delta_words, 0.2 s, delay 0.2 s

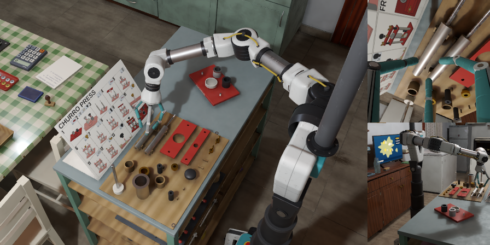R -158 1378 1058, -15 95 -27, 86 -1 -51, 49, tips 0 -31 199, 26 16 199, -27 16 199. Base. Camera 1461, 0 78 62, 100 0 0

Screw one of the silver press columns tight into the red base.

R left 2 down 7 near 2 tipaway 0 open 1i501500500m499500500 B500500500
